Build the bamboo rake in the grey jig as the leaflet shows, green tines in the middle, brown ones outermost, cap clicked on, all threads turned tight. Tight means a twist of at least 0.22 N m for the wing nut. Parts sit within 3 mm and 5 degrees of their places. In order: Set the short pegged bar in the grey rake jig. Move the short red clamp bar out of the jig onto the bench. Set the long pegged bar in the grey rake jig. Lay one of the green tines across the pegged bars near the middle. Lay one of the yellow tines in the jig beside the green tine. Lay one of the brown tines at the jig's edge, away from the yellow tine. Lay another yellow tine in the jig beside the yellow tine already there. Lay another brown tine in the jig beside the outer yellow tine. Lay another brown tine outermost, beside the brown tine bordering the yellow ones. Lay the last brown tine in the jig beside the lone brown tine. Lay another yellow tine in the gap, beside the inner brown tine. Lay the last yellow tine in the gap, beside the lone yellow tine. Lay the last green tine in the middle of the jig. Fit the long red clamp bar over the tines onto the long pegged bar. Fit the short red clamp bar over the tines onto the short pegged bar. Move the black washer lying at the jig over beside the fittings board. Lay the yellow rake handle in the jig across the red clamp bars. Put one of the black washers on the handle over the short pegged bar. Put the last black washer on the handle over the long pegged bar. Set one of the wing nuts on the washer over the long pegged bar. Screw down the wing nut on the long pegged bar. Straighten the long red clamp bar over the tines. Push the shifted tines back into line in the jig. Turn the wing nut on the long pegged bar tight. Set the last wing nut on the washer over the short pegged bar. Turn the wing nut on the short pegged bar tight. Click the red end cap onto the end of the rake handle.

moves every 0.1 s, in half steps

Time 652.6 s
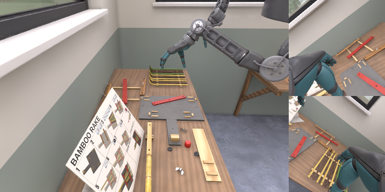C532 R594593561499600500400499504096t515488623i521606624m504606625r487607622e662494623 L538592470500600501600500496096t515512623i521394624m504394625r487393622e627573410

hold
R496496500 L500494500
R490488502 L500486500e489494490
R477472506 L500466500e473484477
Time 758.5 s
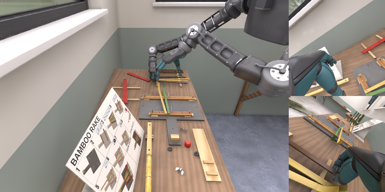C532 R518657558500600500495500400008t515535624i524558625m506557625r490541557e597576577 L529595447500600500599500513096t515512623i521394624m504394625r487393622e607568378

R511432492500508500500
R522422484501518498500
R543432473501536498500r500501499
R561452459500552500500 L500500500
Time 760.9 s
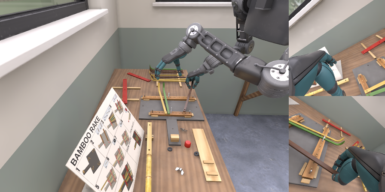C532 R581650513501600503406499533008t515535624i524558625m506558625r490543556e677594558 L529595447500600500599500513096t515512623i521394624m504394625r487393622e607568378

hold
R498506499498498499500
R498512499497496501500
R498518499499496502500
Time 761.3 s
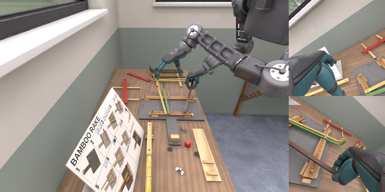C532 R580652513500600502405500532008t515535624i524558625m506558625r490543556e677594559 L529595447500600500599500513096t515512623i521394624m504394625r487393622e607568378

R499522497499496502500
R499522497
R498518499
R500510500
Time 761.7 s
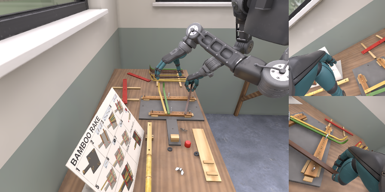C532 R580656513500600502405499530008t515535624i524558625m506558625r490543556e676594559 L529595447500600500599500513096t515512623i521394624m504394625r487393622e607568378

R500504500
hold
hold
R500506500497498501500
R502512501496498503500t500513496i498492497
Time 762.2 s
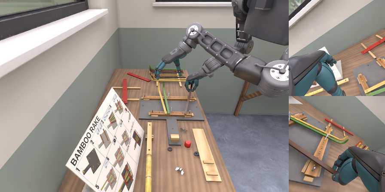C532 R580657513500600501405499530008t515535624i524558625m506558625r490543556e676594559 L529595447500600500599500513096t515512623i521394624m504394625r487393622e607568378

R501514503495500504500
R501512503497500505500t500510497i499494498m500495498
R499508502498500504500t500504499i500498499m500498499
Rt500499500i501501500m500501500
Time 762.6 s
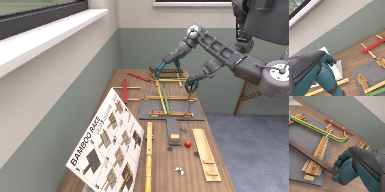C532 R580659513497600499405497530009t515534624i523558625m506558625r490543556e677593560 L529595447500600500599500513096t515512623i521394624m504394625r487393622e607568378

Rt500497500i500504500m500503500
Ri500503500
Rm500502500
Rt501500500i500501500m500502500r500499503
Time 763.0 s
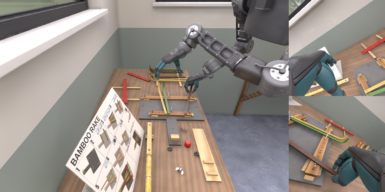C532 R580659513497600499405497530015t515531624i524562625m506561625r490543556e677593560 L529595447500600500599500513096t515512623i521394624m504394625r487393622e607568378

Rm500502500r500498506
Rr500497506
R500494500r500499506
R500486500t500499500r500500504
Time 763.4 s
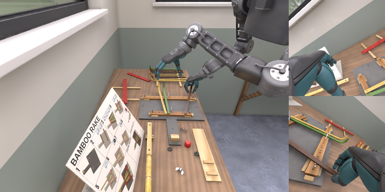C532 R580659513497600499405497530016t515532624i524562625m506562625r490540563e677593560 L529595447500600500599500513096t515512623i521394624m504394625r487393622e607568378

R500482500r500501503
R500484500r500500502
R500490500
hold
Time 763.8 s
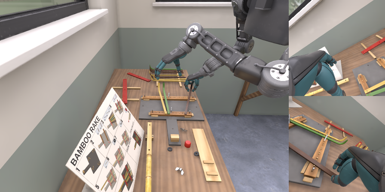C532 R580656513497600499405497530017t515531624i524562625m506563625r490540566e678593560 L529595447500600500599500513096t515512623i521394624m504394625r487393622e607568378

hold
hold
R496490498
R493476496
R483452494e487504503
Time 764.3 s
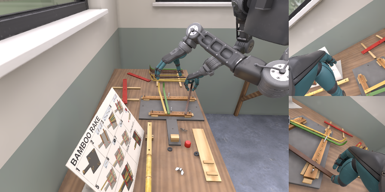C532 R579654513497600499405497530017t515531624i524562625m506563625r490540566e678593560 L529595447500600500599500513096t515512623i521394624m504394625r487393622e607568378

R478432491
R472416488
R473410486
R472408488e465518485
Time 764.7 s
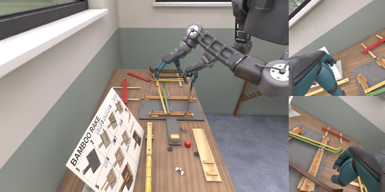C532 R574638511496600499405497530017t515531624i524562625m506563625r490540566e674595558 L529595447500600500599500513096t515512623i521394624m504394625r487393622e607568378

R472408488e441520501
R471408487e433520499
R471408487e434520484
R471408485e421518487
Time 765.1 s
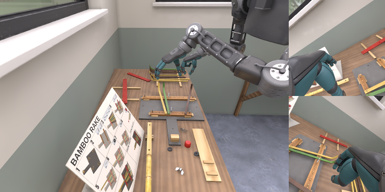C532 R568619508496600499405497530017t515531624i524562625m506563625r490540566e661599557 L529595447500600500599500513096t515512623i521394624m504394625r487393622e607568378

R472408488e414516483
R471412490e421514471
R477422488
R483442489
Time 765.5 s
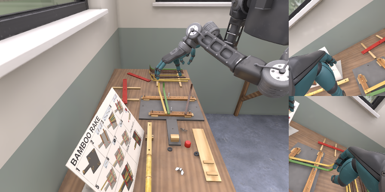C532 R563601506496600499405497530017t515531624i524562625m506563625r490540566e645602551 L529595447500600500599500513096t515512623i521394624m504394625r487393622e607568378

R488464496
R496484500
hold
hold
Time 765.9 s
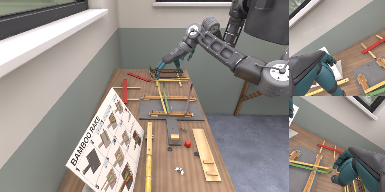C532 R562596505497600499405497530017t515531624i524562625m506563625r490540566e641602548 L529595447500600500599500513096t515512623i521394624m504394625r487393622e607568378

hold
hold
R499504502501498498500
R497512505504494497500
R495524513507488495500
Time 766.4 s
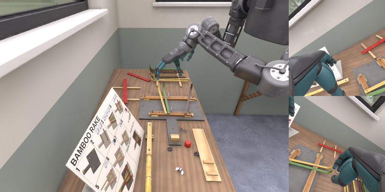C532 R561597506498600501404498527017t515531624i524562625m506563625r490540566e641602549 L529595447500600500599500513096t515512623i521394624m504394625r487393622e607568378

R495536522512484490500
R495548531515478488500e501492547
R493560541517472484500e500488561
R492568555519468480500e503484569
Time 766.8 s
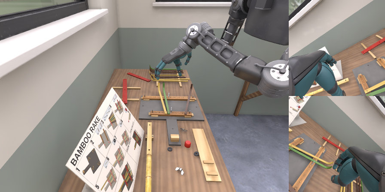C532 R560608513507599512401506511017t515531624i524562625m506563625r490540566e641600558 L529595447500600500599500513096t515512623i521394624m504394625r487393622e607568378

R493572566518464478500e505480574
R496574579519462476500e506472581
R496574592517460475500e505464588
R496568606515460474500e503456591
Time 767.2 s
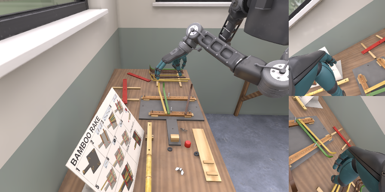C532 R560623531519594528404523485017t515531624i524562625m506563625r490540566e643595574 L529595447500600500599500513096t515512623i521394624m504394625r487393622e607568378

R495558616512460472500e502448593
R493544624508462475500e499438594
R489528627505462478500e496428592
R493514624502462479500e495424585
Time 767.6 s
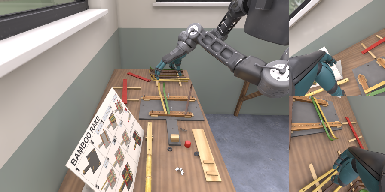C532 R559631557525588539417541462017t515531624i524562625m506563625r490540566e643583593 L529595447500600501599500513096t515512623i521394624m504394625r487393622e607568378

R502504598496460478500e496428570
R518500556485454477500
R528498521477446479500
R527494505471444483500
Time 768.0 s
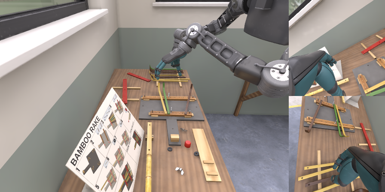C532 R563631568524589538442545432017t515531624i524562625m506563625r490540566e643570605 L529595447500600501599500513096t515512623i521394624m504394625r487393622e607568378

R521488499470448489500
R515482497467452494500e502466523
R510478494466456501500e500464522
R503474495469462504500e499466520
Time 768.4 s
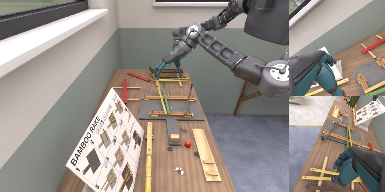C532 R565627566516596524470528409017t515531624i524562625m506563625r490540566e643563610 L529595447500600501599500513096t515512623i521394624m504394625r487393622e607568378

R496472494471466508500e499472515
R495474493473470509500e497476514
R495474493475476510500e498478513
R492476494479482510500e499480511
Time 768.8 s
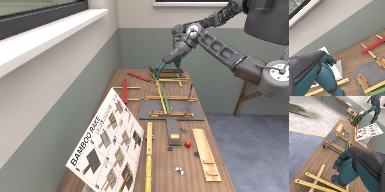C532 R563621564506600508488509401017t515531624i524562625m506563625r490540566e643558613 L529595447500600500599500513096t515512623i521394624m504394625r487393622e607568378

R491478495484486510500e498482508
R493484496487488507500e497488505
R496488498491492504500e499494502
R498494499496496503500e501496503
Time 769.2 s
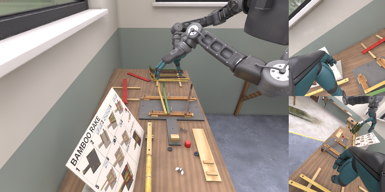C532 R562618563501600500495500400017t515531624i524562625m506563625r490540566e643555614 L529595447500600500599500513096t515512623i521394624m504394625r487393622e607568378

hold
hold
hold
hold
R501512498i500501500
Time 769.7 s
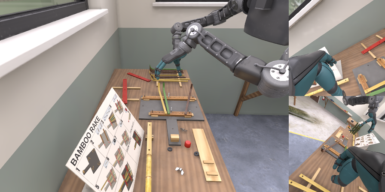C532 R562618563500600501495501400017t515531624i524562625m506563625r490540566e643555614 L529595447500600500599500513096t515512623i521394624m504394625r487393622e607568378

R500530500
R500558500
R497582501499500502500
R498606499
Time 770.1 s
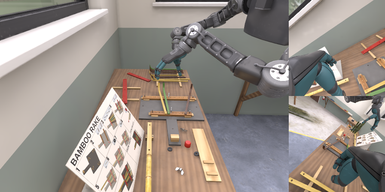C532 R562629563500600500495500400017t515531624i524563625m506563625r490540566e642559612 L529595447500600500599500513096t515512623i521394624m504394625r487393622e607568378

R500620500
R500616500
R500598500
R500568500500502500500
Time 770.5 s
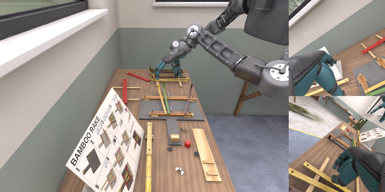C532 R562652563500600500495500400017t515531624i524563625m506563625r490540566e640571604 L529595447500600500599500513096t515512623i521394624m504394625r487393622e607568378

R500542500
R499520502
hold
hold
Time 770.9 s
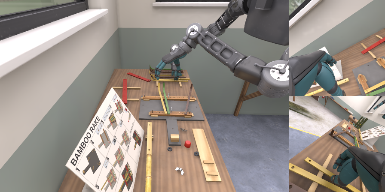C532 R562658563500600500495500400017t515531624i524563625m506563625r490540566e639574602 L529595447500600500599500513096t515512623i521394624m504394625r487393622e607568378

hold
hold
R500510500
R500520500
R500526500
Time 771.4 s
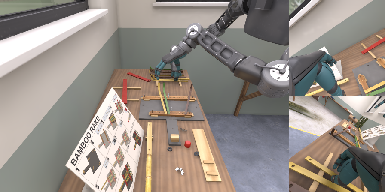C532 R562660564500600500494500400017t515531624i524563625m506563625r490540566e639575601 L529595447500600500599500513096t515512623i521394624m504394625r487393622e607568378

R500524500502498501500
R500516500
R500506500
hold
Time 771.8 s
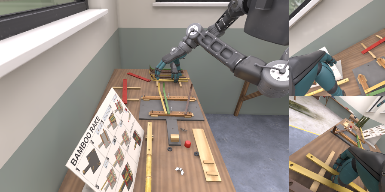C532 R562663564500600501495501400017t515531624i524563625m506563625r490540566e638576600 L529595447500600500599500513096t515512623i521394624m504394625r487393622e607568378

Rt500504500i500496500m500495500
hold
Rt500504500i500496500m500495500
Rt500499500i500496500m500499500
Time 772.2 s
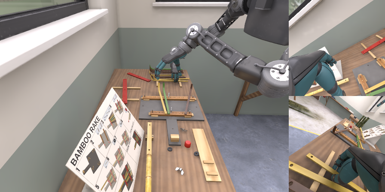C532 R562663564500600501495501400011t515533624i524559625m506559626r490540566e638576600 L529595447500600500599500513096t515512623i521394624m504394625r487393622e607568378

Ri500495500m500500499
Rt500503499i500499500m500498499
Rt501511497i499498499m500495498r500500498
Rt501517495i499496498m500493497r500500497
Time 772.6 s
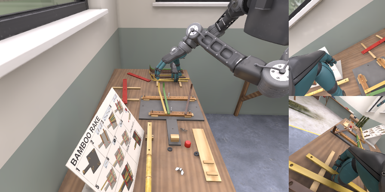C532 R562663564500600501495501400009t516534624i524558626m506558625r490540565e638576600 L529595447500600500599500513096t515512623i521394624m504394625r487393622e607568378

Rt501517495i499494497m500492497r500500497
Rt501515495i499493497r500500497
Rr500500497
Rr500500497
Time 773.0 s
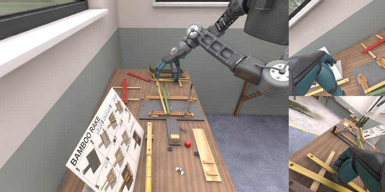C532 R562663564500600501495501400008t516535624i524558625m507558625r490540561e638576600 L529595447500600500599500513096t515512623i521394624m504394625r487393622e607568378

Rr500500497
R497498496
R494494490m499491496r500501498
R488494480
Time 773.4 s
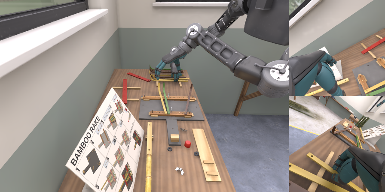C532 R561662562500600501495501400008t516535624i524558625m507557625r490541558e638576599 L529595447500600500599500513096t515512623i521394624m504394625r487393622e607568378

R486498475
R487502478r500501498
R492506485t501511496i499495498m499494497r500501499
Rt500504499i500498499m500498499
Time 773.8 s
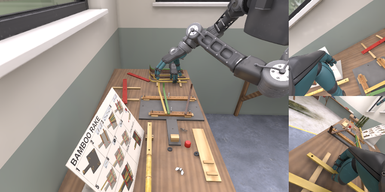C532 R558663558500600501495501400009t516534624i524558625m507557625r490542556e636578597 L529595447500600500599500513096t515512623i521394624m504394625r487393622e607568378

Rt500499500i500501500m500501500r500499501
Rt500497500i500503500m500503500
Ri500503500m500503500
hold
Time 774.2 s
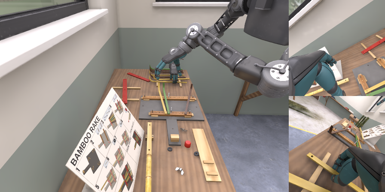C532 R558663558500600501495501400015t516531624i524561625m507561625r490541557e636578597 L529595447500600500599500513096t515512623i521394624m504394625r487393622e607568378

Rm500503500r500500503
Ri500501500r500499505
Rt499500500r500499506
Rr500500505
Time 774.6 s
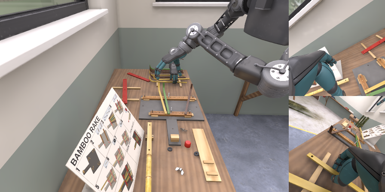C532 R558663558500600501495501400017t515531624i524562625m507563625r490540563e636578597 L529595447500600500599500513096t515512623i521394624m504394625r487393622e607568378

Rt499499500
R500498500r500500502
R500490500
R499482502
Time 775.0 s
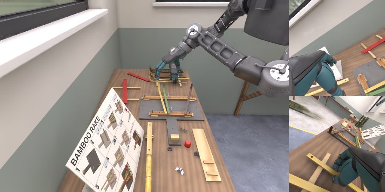C532 R558662558500600501495501400017t515530624i524562625m507563625r490540566e636578598 L529595447500600500599500513096t515512623i521394624m504394625r487393622e607568378

R494476517498496499500
R491474536498492499500
R484478553500488500500
R484486557500488500500
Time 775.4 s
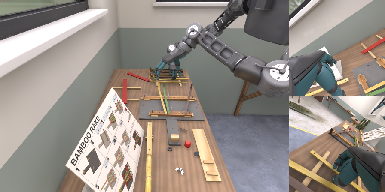C532 R556657566500600500501500400018t515530624i524562625m507563625r490540566e634575600 L529595447500600500599500513096t515512623i521394624m504394625r487393622e607568378

R485498546500490500500
R493506528
R499506511
hold
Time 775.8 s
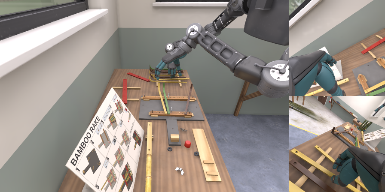C532 R555657571500600500505500400018t515530624i524562625m507563625r490540566e632575600 L529595447500600500599500513096t515512623i521394624m504394625r487393622e607568378

hold
hold
R500512500
R500524500500498500500
R498528499
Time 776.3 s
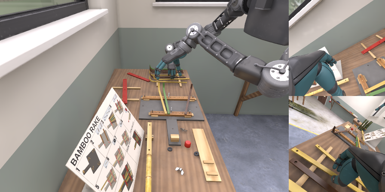C532 R555659572500600500505500400018t515530624i524562625m507563625r490540566e631576599 L529595447500600500599500513096t515512623i521394624m504394625r487393622e607568378

R498526499
R500516500
hold
hold
